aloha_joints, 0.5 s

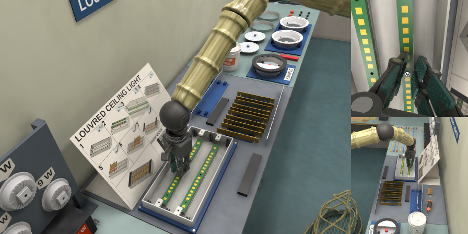R joints 108 -1 48 80 -60 -55 0, 772 171 39, 0 0 -100, 90 -43 0, 17. Torso joints 607. Camera 515 742 812, 31 -69 -66, -94 -34 -8
[1.885, -0.025, 0.845, 1.398, -1.042, -0.957, 0.006, 0.15, 0.607]

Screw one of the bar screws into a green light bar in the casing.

[1.817, 0.045, 0.969, 1.444, -1.208, -1.036, -1.003, 0.15, 0.606]
